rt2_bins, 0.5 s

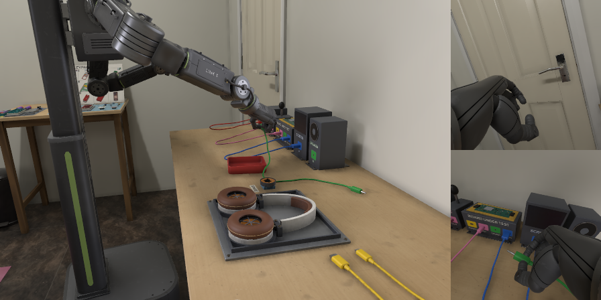R 491 -373 91, 16 48 -86, 95 -32 -1, 2, tips 15 28 90, 16 47 92, 6 38 54, -8 36 48, -18 35 44. L 478 265 207, 62 -24 -74, -76 -42 -50, 12, tips 14 -22 91, 14 -56 92, 6 -36 62, -8 -34 55, -18 -32 50. Base. Camera 15 -1315 343, 33 90 -29, 94 -35 -4

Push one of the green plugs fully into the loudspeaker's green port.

0 124 88 116 128 129 25 253 129 132 126 129 124 125 128 128 128 128 128 127 128 128 127 128 128 128 128 128 128 218 128 128 128 128 128 128 128 128 128 128 128 128 128 128 128 128 128 128
